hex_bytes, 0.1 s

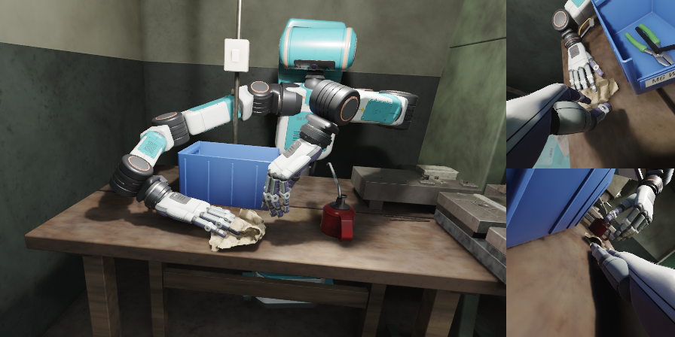R -88 362 597, 33 94 -6, 92 -34 -18, 26, tips 56 104 74, 27 140 92, 4 150 97, -18 142 92, -39 120 81. L 92 247 583, 21 98 5, 96 -22 16, 24, tips 53 -58 113, 24 -103 119, 3 -90 128, -15 -79 123, -31 -69 108. Camera 1036, 2 29 96, 100 -5 0

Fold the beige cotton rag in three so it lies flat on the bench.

800800800800800800E23800800800800800800800800800800800800800800800800800800800800800B267D57967948037E07E28087AE7B480278C7AB7F3779793
